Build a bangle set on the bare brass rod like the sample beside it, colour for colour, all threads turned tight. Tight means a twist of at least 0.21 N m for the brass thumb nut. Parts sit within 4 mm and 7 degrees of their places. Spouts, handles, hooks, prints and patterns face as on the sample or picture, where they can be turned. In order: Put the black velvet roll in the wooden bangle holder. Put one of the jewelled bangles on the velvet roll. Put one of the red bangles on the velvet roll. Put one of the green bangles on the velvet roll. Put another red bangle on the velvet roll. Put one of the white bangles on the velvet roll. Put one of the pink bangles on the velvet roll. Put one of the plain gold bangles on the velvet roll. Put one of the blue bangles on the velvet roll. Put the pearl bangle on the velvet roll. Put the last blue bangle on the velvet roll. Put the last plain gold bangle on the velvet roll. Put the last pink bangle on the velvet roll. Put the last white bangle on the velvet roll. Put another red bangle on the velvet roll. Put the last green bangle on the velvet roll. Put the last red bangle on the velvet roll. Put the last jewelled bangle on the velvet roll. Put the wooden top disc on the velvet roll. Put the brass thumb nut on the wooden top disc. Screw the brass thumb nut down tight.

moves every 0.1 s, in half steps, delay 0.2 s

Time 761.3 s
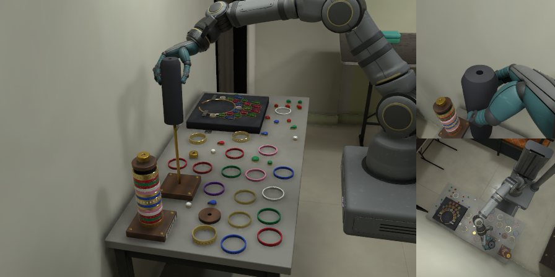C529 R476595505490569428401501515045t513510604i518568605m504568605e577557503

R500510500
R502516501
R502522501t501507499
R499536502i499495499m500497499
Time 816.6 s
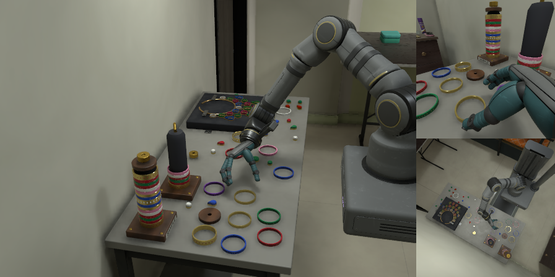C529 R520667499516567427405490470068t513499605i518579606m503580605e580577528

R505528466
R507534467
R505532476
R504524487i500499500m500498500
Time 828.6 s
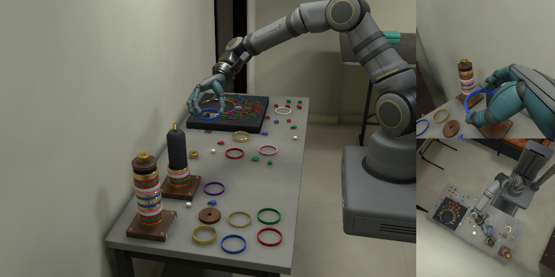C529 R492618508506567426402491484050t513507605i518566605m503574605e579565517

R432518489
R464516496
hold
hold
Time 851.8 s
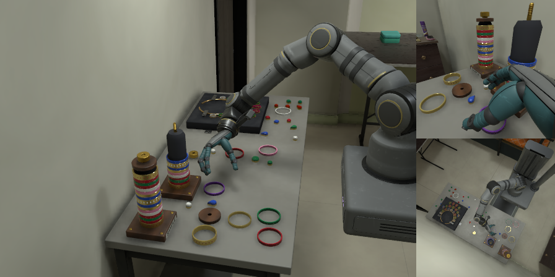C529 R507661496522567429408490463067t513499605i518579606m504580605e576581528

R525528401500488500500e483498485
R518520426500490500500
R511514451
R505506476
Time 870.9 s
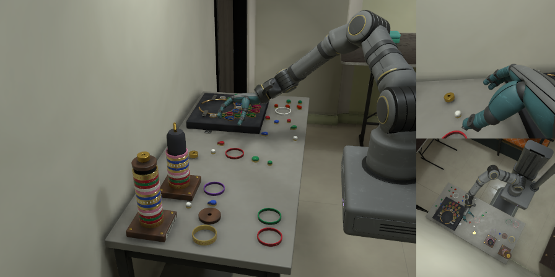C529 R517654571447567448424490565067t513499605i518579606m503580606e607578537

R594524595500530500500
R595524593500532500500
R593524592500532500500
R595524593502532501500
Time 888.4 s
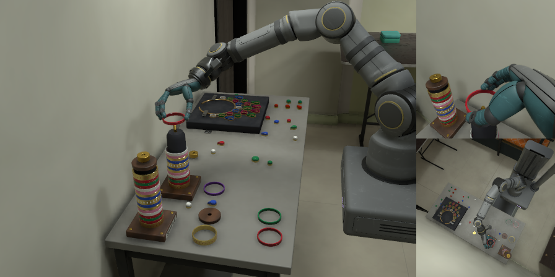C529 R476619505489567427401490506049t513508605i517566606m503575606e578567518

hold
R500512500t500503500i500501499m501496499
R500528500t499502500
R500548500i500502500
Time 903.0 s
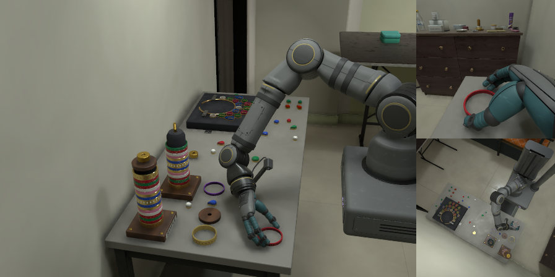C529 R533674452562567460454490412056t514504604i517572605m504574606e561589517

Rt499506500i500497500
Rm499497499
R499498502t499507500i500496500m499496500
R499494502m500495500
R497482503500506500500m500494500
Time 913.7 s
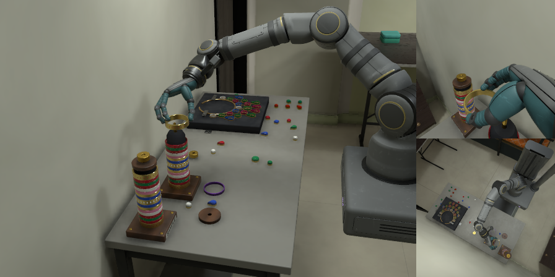C529 R477616500506567426402490484050t513507605i517564605m503574606e572573519

hold
Rm500494500
hold
Rt500505500i500501500m500495500
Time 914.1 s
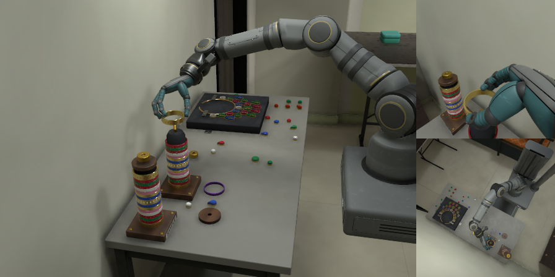C529 R475618505504567426402490486049t513507605i517563605m504574606e571576520

Rm500495499
hold
Rt500506500m500493499
Rt500507500i500499500
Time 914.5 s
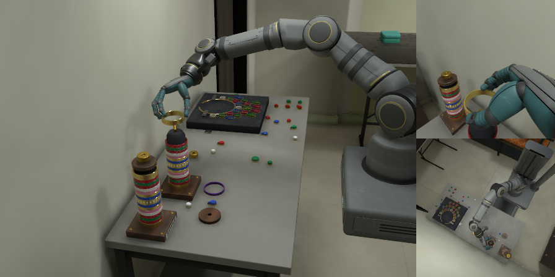C529 R475618505504567426402490486049t513507605i517564605m503574606e571576520

R502500499
Rm501493499
Rm501494500
hold
Rt499505500i500501500
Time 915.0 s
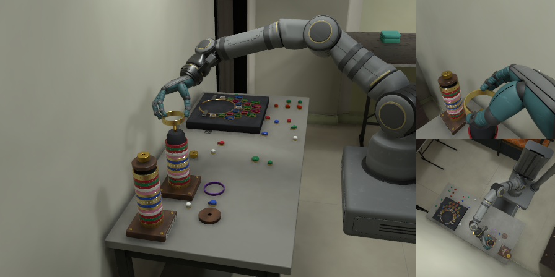C529 R475618505504567426402490486049t513507605i517563605m503574606e571576520

R500500500m500494499
R500512500
R502528501t500506500m500493499
R502546501t500507500i500499500
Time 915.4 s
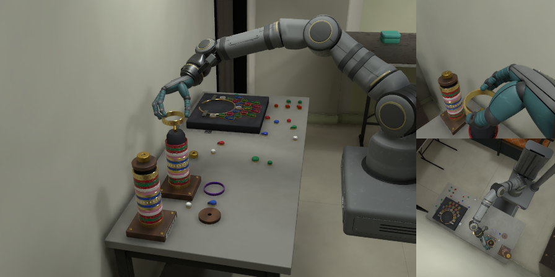C529 R475618505504567426402490486049t512507605i517564605m503574606e571576520

R502556501
R502556501
R502548501
R500532500
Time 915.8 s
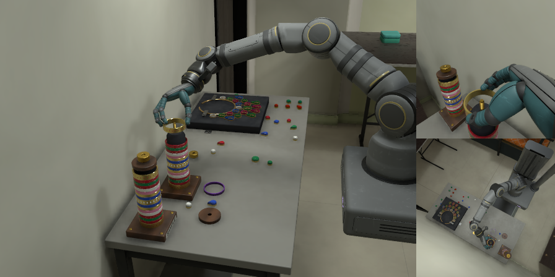C529 R476626505504567426402490486049t512507605i517563605m503574606e570579521

R500522500t500505500m500495500
R500512500t500502500m500498500
R500508500t500499500m500501500
Rt500498500i500501500m500501500
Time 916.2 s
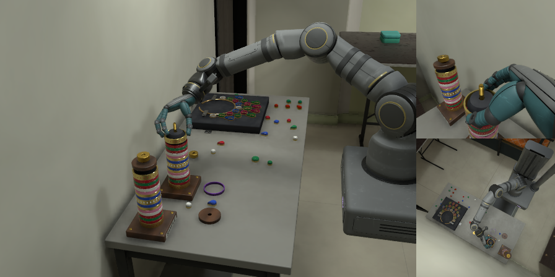C529 R476632505504567426402490486049t512507605i517563605m503574606e570581522

Rt500498500i500502500m500502500
Rt500497500i500503500m500502500
Rt500494500i500508500m500506500
Rt500494500i500515500
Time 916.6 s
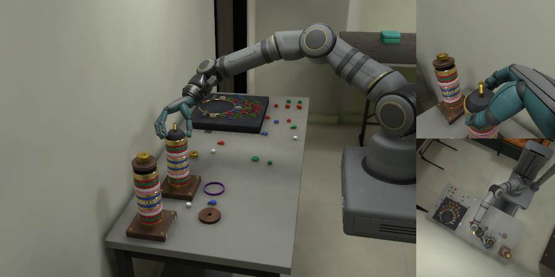C529 R476633505504567426402490486053t512505605i518565605m503576606e570581522

Rt500497500i500512500m500503500
R500498500t500499500m500500499
R502486492500498500500
R506470479
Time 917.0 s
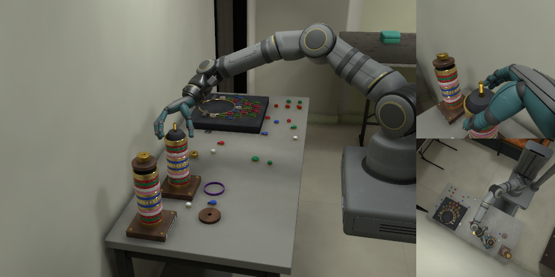C529 R476633505504567426402490486068t512499605i518579605m503581606e570581522

R524458451500494500500
R546460426500492500500
R566486411500490500500
R579522410498490499500
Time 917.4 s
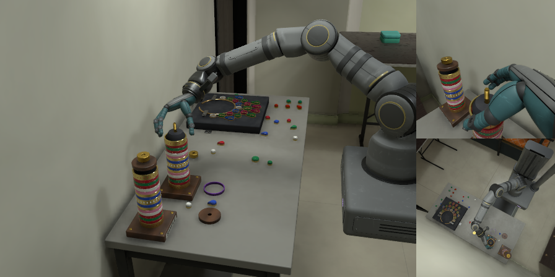C529 R478628500505567426402490484068t512499605i518579605m503580605e573574521

R575564423498490499500
R565592439498490499500
R547614457500490500500
R531624471500490500500
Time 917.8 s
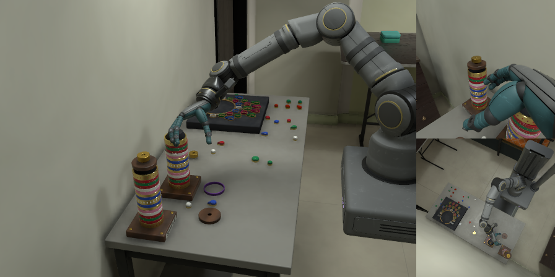C529 R491633485509567426403490478068t512499605i518579605m503580605e580569522

R513628483500492500500
R503620490500492500500
R497598497501494498500
R496570499
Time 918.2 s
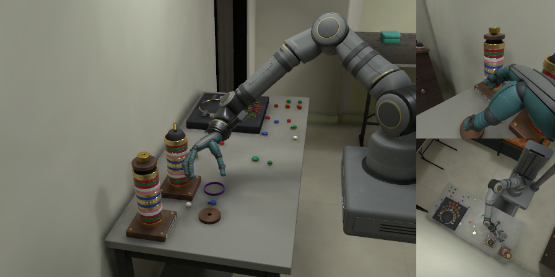C529 R496655480513566426404490473068t512499605i518579605m503580605e575582527

R496540501502498501500
R498518499
hold
hold
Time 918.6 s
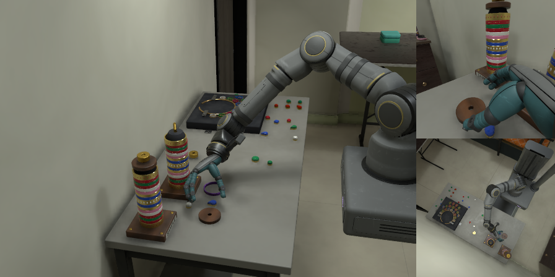C529 R495667480515567427405490471068t512499605i518579605m503580605e571589528

hold
R503506488
R505516474
R508528465
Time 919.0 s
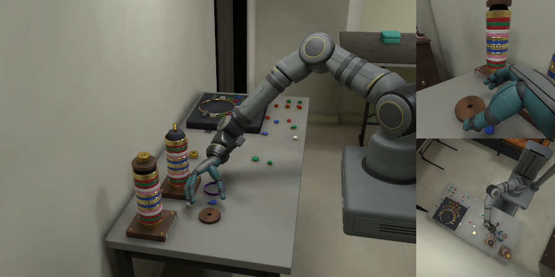C529 R496667479515567427405490471068t512499605i518579605m503580605e571589528

R507532467t500501500i500498500m500497500
R506530477m500499500
R504522487t501505500i500495500m500497500
R502514494t500503500m500496500
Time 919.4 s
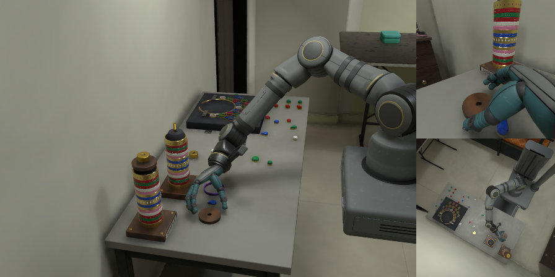C529 R497672474515567427405490471066t512500605i518578605m503578605e570593528

Rt500507499i500491500m500490500
R500502500t500510499i500488500m500488500
Rt499510500m500489500
Rt499500500i500495500m501500500
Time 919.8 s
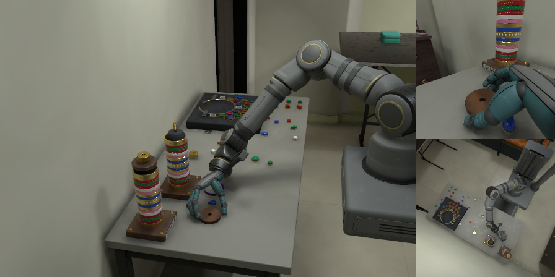C529 R497674473515567427405490471051t513506604i518569605m503571605e570594528

Rt500502500i500501500m500499500
Rt500507500i500499500m500498500
Rt500511499i500496499m500495499
R500498500
R498492499t500511499i500495499m500493499
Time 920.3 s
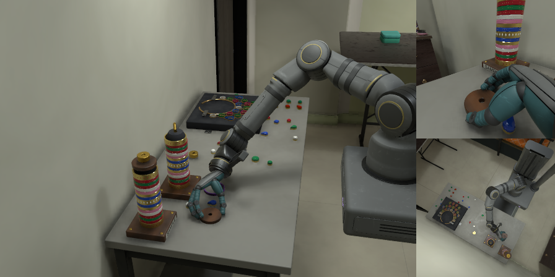C529 R497674473515567427405490471045t513509605i518564605m504571605e570594528

R498480501501502498500m500491499
R497462503501504498500i500497500
R495430509500510500500
R491398516498514499500
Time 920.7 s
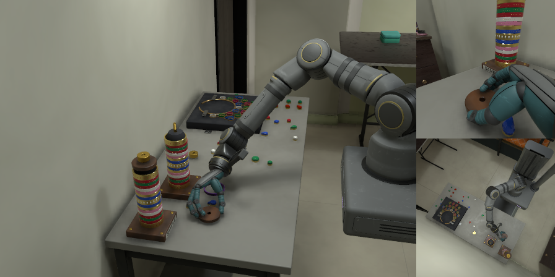C529 R497671473515567427405490471042t514511604i518559604m503572605e571592528

R485376525498518499500
R481370532500518500500
R477370539500518500500
R473372546500518500500
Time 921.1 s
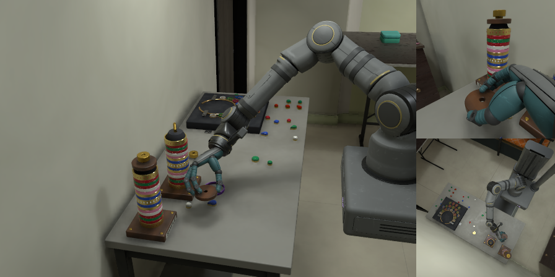C529 R494652477508567426402490481041t514511604i518558604m503572606e577578526

R467376553498518499500
R461382558498518499500
R454390568499518502500
R449404577499518502500
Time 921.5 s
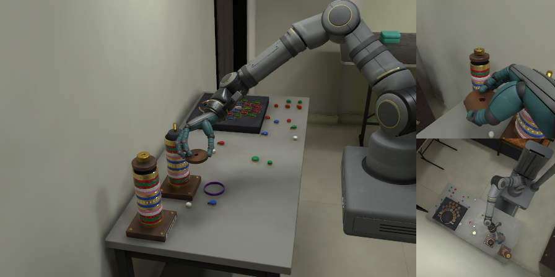C529 R488630485500567426401491492041t514511604i518558604m503572606e583566520

R447436585500518500500
R448470581500516500500
R459502565500512500500
R471516544500508500500
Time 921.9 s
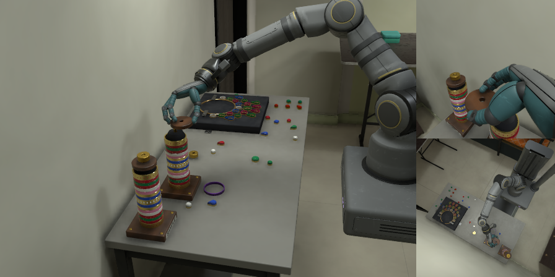C529 R479617499492567426400490502041t514511604i518558604m503572606e581565518

R485516523
hold
R499502502499502502500t498509499
hold
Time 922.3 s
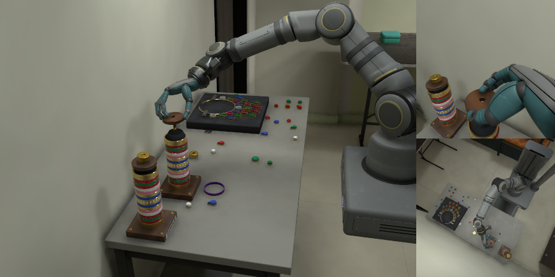C529 R475619505489567426401491506041t514511604i518558604m503572606e578568520

hold
hold
R502500501
R504504501
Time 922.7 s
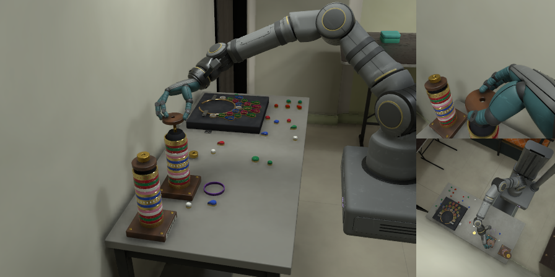C529 R475620505488567426401490506041t513511604i518558604m503572606e578568520

R504508501
R502512501
R500516500
R500518500
R500524500
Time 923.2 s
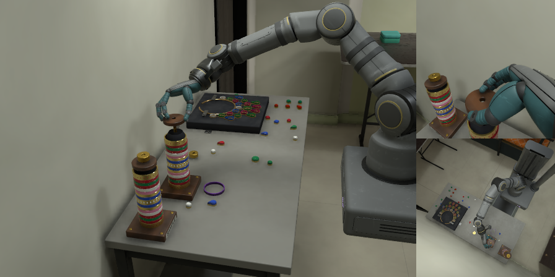C529 R476621505488567426401490507041t512511604i518558604m503572606e578569520

R502526501
R500524500
R500518500t500507500m500493499
R500510500t500502500m500498500
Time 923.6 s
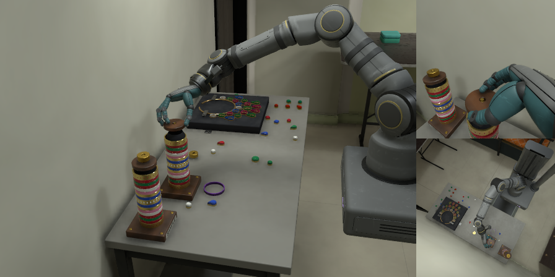C529 R476625505488567426401490506041t512511604i518558604m503572606e578571522

R500506500t500499500i500501500m500501500
Rt500499500i500502500
R500502500t500498500i500503500m500502500
Rt500498500i500503500m500502500
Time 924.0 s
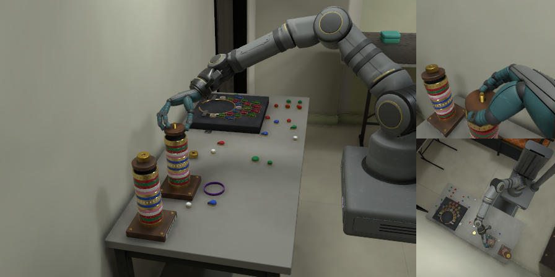C529 R476627505488567426401490507043t513509605i518558604m503573606e578572522

Rt500495500i500508501m500506500
Rt500490500i500518501m500510500
Rt500492500i500517501m500508500
Rm501503500
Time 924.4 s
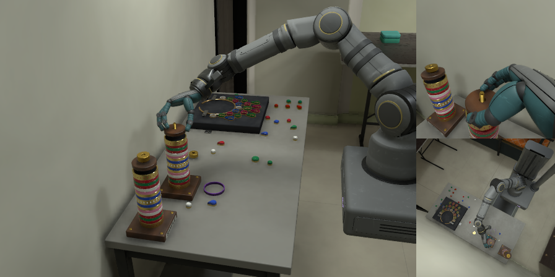C529 R476628505488567426401490506052t512506605i518564605m503577606e578572522

R500500508504498499500m501498500
R500500523510496501500
R500506546518492501500
R502514569529486500500i500501500m500501500
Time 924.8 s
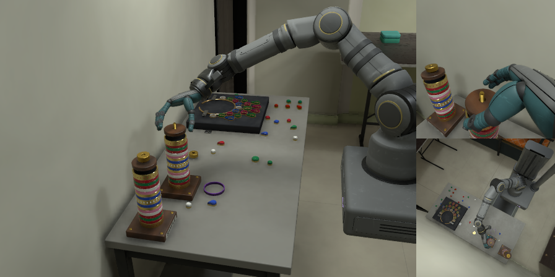C529 R476628506489568427401490506068t512499605i518579606m504582606e577572522

R504528584537482500500t500506500i500495500m500496500
R504540588541482501500t500511500i500490500m500490500
R507552587543482502500t500512500i500490500
R510558584543480502500t500509500i500491500m500489500
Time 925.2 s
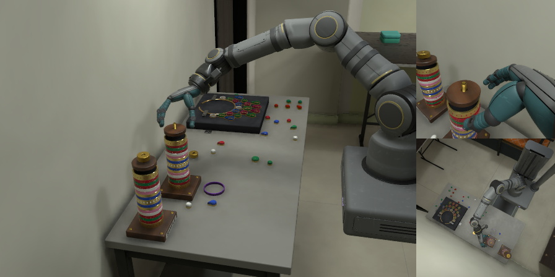C529 R476631518494579439401489496063t513502605i518577606m504579606e574576522

R512564578545480502500t500503500i500497500m500495500
R515568575543480502500t500499500i500500499
R516572571545482502500t500504499i500498499m500498499
R516576569543480502500t500501500i500498500m500498499
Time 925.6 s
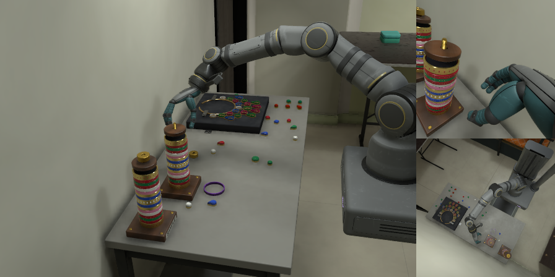C529 R478642533499592462402491481044t513511605i518567606m504568606e570583524

R516576561541482501500t500502500i500497500m500498499
R516572554539482502500t500506500i500495500m500496500
R515558542532486503500t500501500i500499500m500499500
R512544530524490503500t500499500i500501500
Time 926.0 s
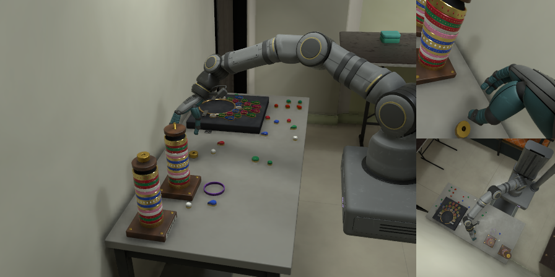C529 R481656546501599486405496468040t513513604i518565605m504566605e569588525

R506526516515494500500
R502512507t500498500
hold
hold
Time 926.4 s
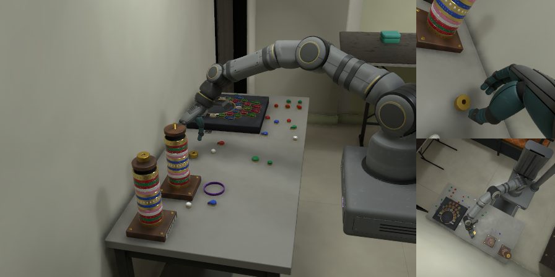C529 R483663551500600500408500462039t512513604i518565605m504565605e569590526

R501500498
R502514494
R505528489
R506542487
R506544487t500503500i500498500m500498500
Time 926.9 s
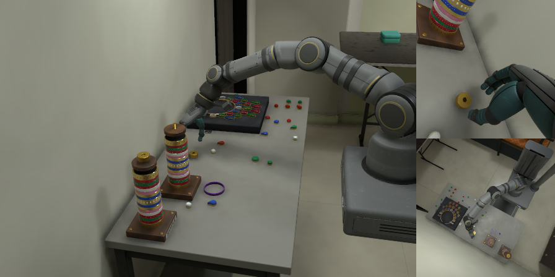C529 R483665551500600500408500462040t512513604i518565605m504565605e569590526

R505536491t501505500i500497500m500499500
R504526495t500502500i500498500m500498500
R501514498t500505500i500495500m500494500
R500508500t500504500m500495500
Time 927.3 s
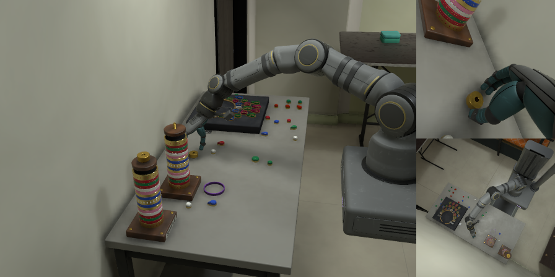C529 R484672548500600500408500462035t513516604i518563605m504564605e569592527

Rt500504500i500495500m500495500
Rt500504500i500495500m500495500
Rt500504500i500495500
Rt499500500i500499500m500499500
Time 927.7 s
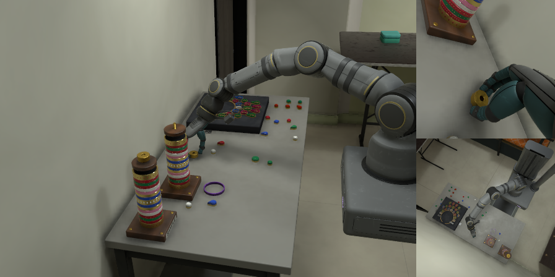C529 R484673548500600500408500462027t513519605i518559605m504559605e569593527

Rt500506498i500497499
R500496500t501513497i500493498m500498499
R501482498t502518495i499490497m500495498
R499460496i499490497
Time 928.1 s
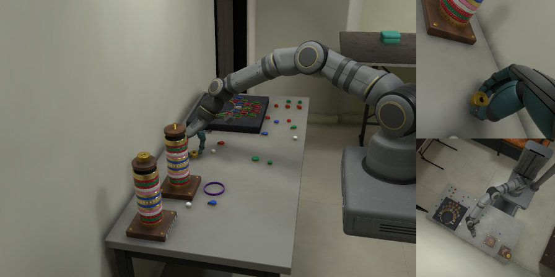C529 R484673548500600500408500462024t512520604i518557605m504557605e569593527

R498426485500498500500t502517496i499488497m500493498
R495396474t502517495
R493378459500496500500i500487497m500493498
R492374448500496500500
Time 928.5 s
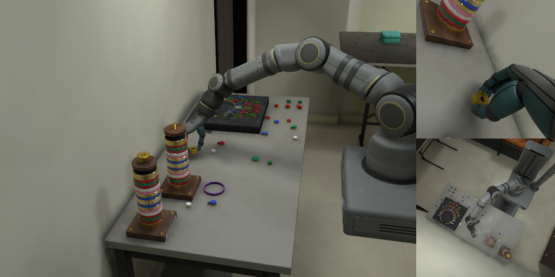C529 R484665547500600500408500461021t513522604i517557605m504557605e570585525

R489376437498494499500
R488380430i499488496
R486384423498496499500
R486390417500496500500
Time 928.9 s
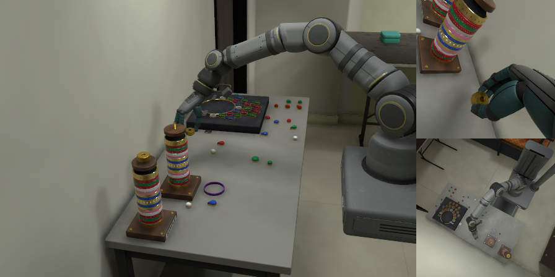C529 R482643538500600500409500459021t513522604i518556606m503556605e573572518

R482398408500494500500
R480410401
R478434399500496500500
R479458403500496500500
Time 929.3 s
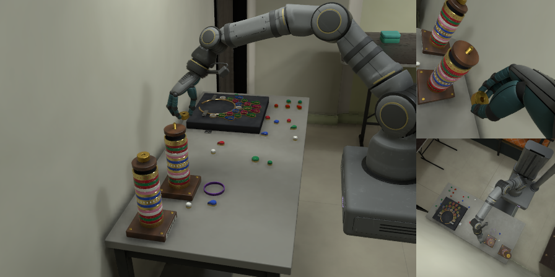C529 R479625523500600500410500456021t513522604i518556605m503556605e574563510

R482484422
R488500447
R493506473
hold
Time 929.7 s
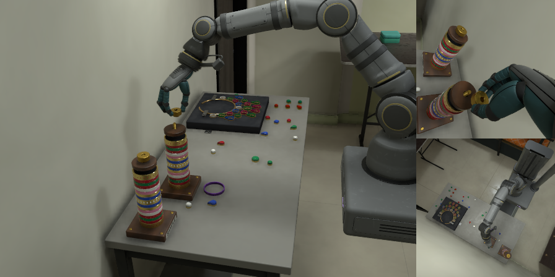C529 R476618507500600500411500455021t513522604i518556605m503556605e573560504

hold
hold
hold
hold
R502502501
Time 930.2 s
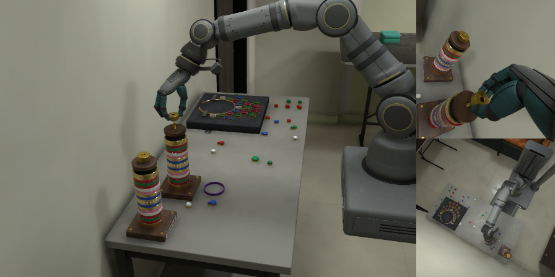C529 R475618504500600500411500455021t513522604i518556605m503556605e573560503

R504506501498500499500
R504510501
R501512502
R499514502
R500514500t501518494
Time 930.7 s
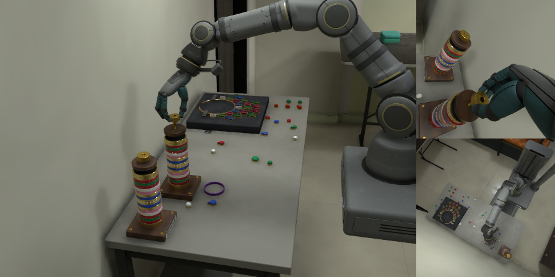C529 R476620504500600499411500455021t513522604i518556605m503556605e573560504

R500512500
R500510500
R500508500
R500506500
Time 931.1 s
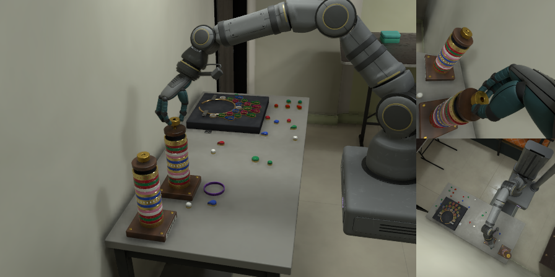C529 R476622504500600499411500455021t513522604i518556605m503556605e573561504

hold
hold
R499502502500546500500t501517495i499489497
R499502502502592499500t501516496i499490497
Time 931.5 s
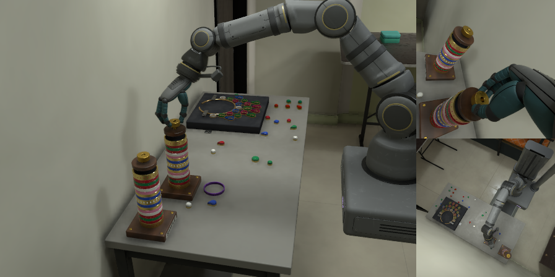C529 R476623504500600499411500455021t513522604i518556605m503556605e573561504

R501502502502624499500t501515496i499491497m500495498
R501502502502628501500t501514496
R501502502499628502500t501513496
R501502502502630501500t501512497
